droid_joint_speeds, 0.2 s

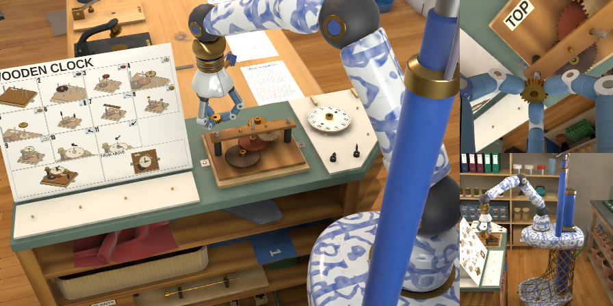R joints -22 31 12 83 -7 67 -160, 506 256 1031, 0 -1 -100, -97 -26 0, 23, tips 0 -23 132, 16 8 132, -16 9 132. Torso joints 548. Base. Camera -460 483 1788, 73 -19 -65, -29 -95 -5

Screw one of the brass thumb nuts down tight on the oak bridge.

[-0.01, 0.04, 0.00, 0.13, -0.02, -0.17, 0.03, 0.94, 0.000, 0.000, 0.000, -0.006, 0.001, -0.003, 0.000, 0.000, 0.000, 0.000, 0.000, 0.000, 0.00]
